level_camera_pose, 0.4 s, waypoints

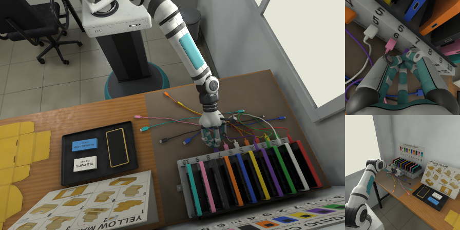R 166 744 180, 16 62 -77, -97 24 -1, 3, tips 0 -9 146, 14 -6 146, 8 10 146, -2 6 150, -8 -3 151. Base. Camera 1599, -2 92 39, 100 2 0
R541686295516562423403524499003t500500500i500500500m500500500r500500500l500500500 B500500500

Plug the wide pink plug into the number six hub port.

R541687293515562423403524500000t500509494i488505493m493491493r509484490l518506489 B501500499
